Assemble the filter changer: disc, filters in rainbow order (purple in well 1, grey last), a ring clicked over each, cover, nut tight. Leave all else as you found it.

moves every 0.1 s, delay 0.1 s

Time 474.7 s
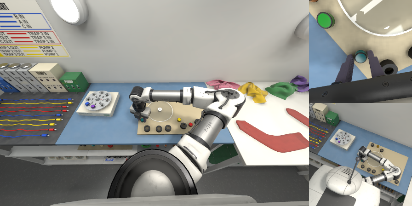C550 R478643333500600500593500464031e563569307 E498550

hold
hold
R500499500
R498492501
R493484503
R480476508
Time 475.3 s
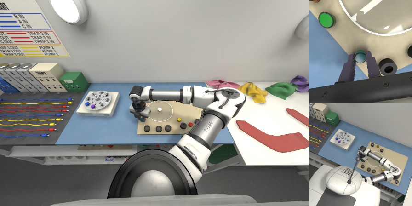C550 R477641334500600500593500464023e563569307 E498550

R465472513
R454474517
R449479518
R447482519
R446482520
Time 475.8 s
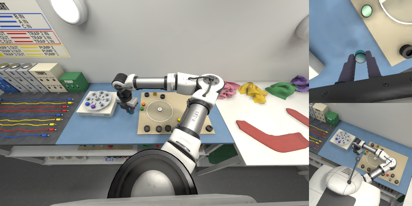C550 R457629341500600500593500464023e548563319 E498550

R447483520
R447483520
R447483519
R447483519
R447483519
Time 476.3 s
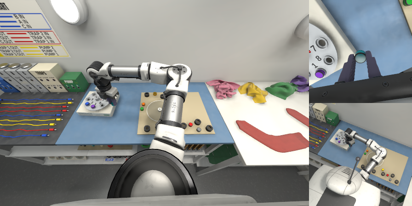C550 R430621351500600500593500464023e521560331 E498550

R447483520
R447483520
R447483520
R447484520
R447488520
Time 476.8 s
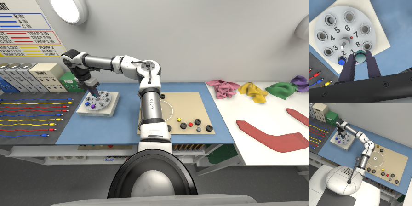C550 R403612360500600499593500464023e493558333 E498550

R449501519
R454516517
R469531512
R483537508
R495532504
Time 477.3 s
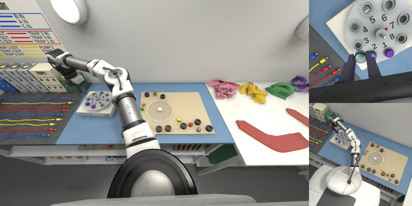C550 R382618368500600499593500464023e464562328 E498550

R499521502
R500509500
R500503500
hold
hold
hold
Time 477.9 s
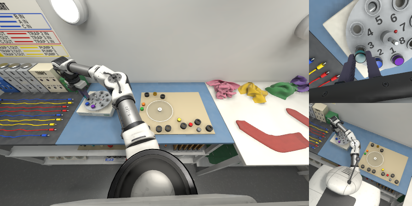C550 R381625369500600500593500464023e462567327 E498550

R501505500
R501509500
R501511500
R500509500
R500507500
R500506500
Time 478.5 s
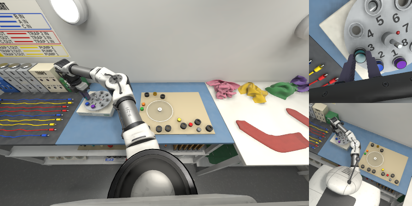C550 R381629369500600500593500464023e462568328 E498550

R500504500
hold
hold
R500501500500500500510
R500501500500500500508
hold
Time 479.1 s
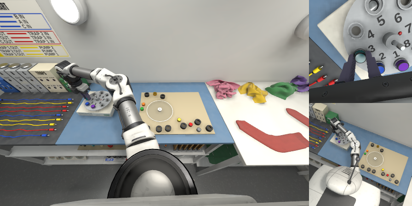C550 R381630369500600500593500464023e462569328 E498550

hold
R500499501
R500492501
R501483500
R504468499
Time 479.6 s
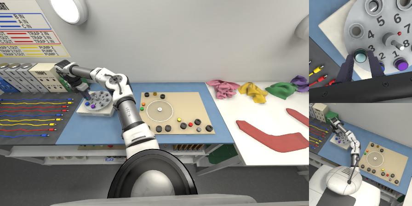C550 R381629369500600500593500464031e462569328 E498550

R509457499
R522457497
R535467495
R547485495
R552502493
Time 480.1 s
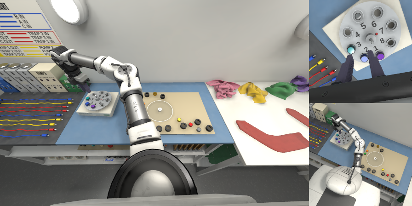C550 R392611367500600500593501464031e472559330 E498550

R555513493
R554516492
R554516492
R554516492
R554516493
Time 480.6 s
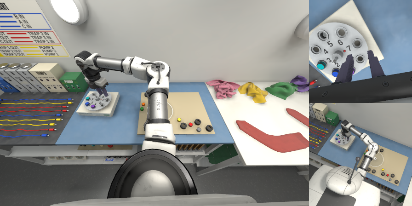C550 R419617364500600501593501464031e502559334 E498550

R554516493
R553516493
R554516493
R553516493
R554516492e547510480
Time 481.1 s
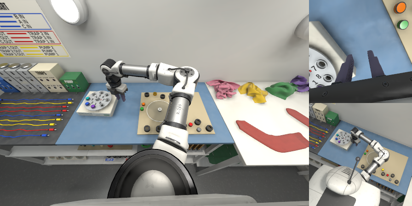C550 R446625360500600501593501464031e528561329 E498550

R553517492
R551518493
R544518494
R535518496
R522516497
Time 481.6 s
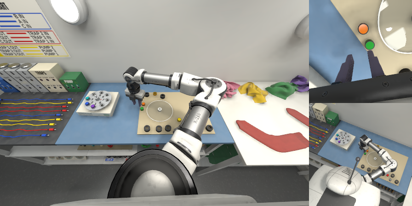C550 R471633357500600501593501464031e550566317 E498550

R511513499
R504507499
hold
R500500500
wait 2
R500504500
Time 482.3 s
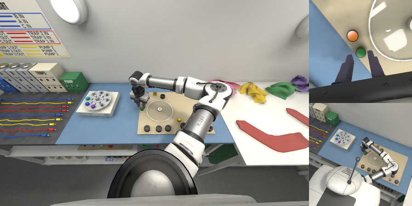C550 R475638356500600500593500464031e555568314 E498550

R501507501
R501511501
R500511500
R499510500
R500507500
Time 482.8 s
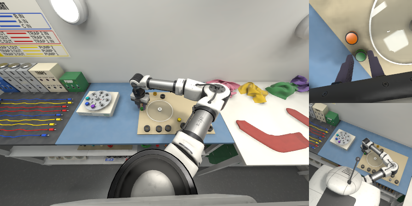C550 R475642356500600500593500464031e555570314 E498550

hold
hold
hold
R500500500500500500487
hold
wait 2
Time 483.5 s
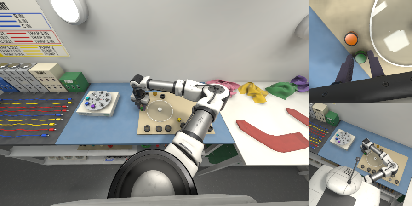C550 R475643356500600500593500464029e555571314 E498550

hold
hold
R500495500
R500487500
R492477502
R478469506
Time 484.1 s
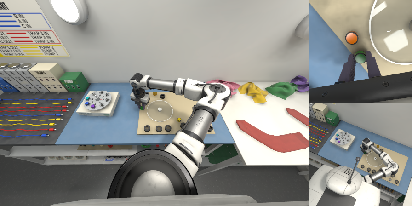C550 R475640356500600500593500464023e555569314 E498550

R464468510
R453473513
R447479514
R444482515
R444484516
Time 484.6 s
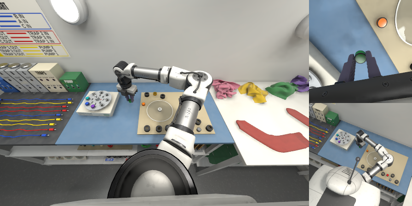C550 R454626362500600500593500464023e539563324 E498550

R444484516
R444484515
R444483515
R444483515
R444483515
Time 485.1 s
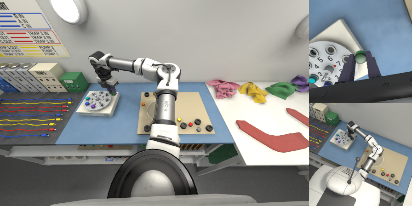C550 R426618370500600500593500464023e512560333 E498550

R444484515
R444484516
R445491516
R445502516
R455518513
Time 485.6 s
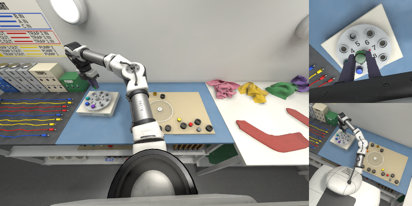C550 R398611377500600499593500464023e479559332 E498550

R470531509
R486534506
R496527503
R499515501
hold
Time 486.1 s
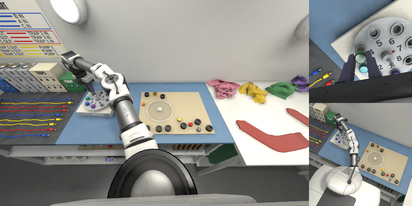C550 R387624380500600500593500464023e459567326 E498550

hold
R500500500
hold
R501501500
R501505500
R501509501
R501510501
